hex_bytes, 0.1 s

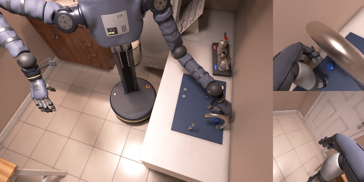R -495 688 351, 0 100 0, 21 0 -98, 96, tips 15 -12 123, 21 106 124, 4 106 125, -13 107 122, -28 104 102. L 430 944 330, -3 100 -5, -84 0 55, 44, tips 15 -17 125, 24 -76 126, 6 -76 125, -10 -40 66, -22 -39 60. Base. Camera 1011, -7 87 48, 100 8 0

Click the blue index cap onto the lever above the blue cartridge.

80080080080080080000080080080080080080080080080080080080080080080081A7FB8498008008008A2800800800800800800800800800800800800800800800800800800
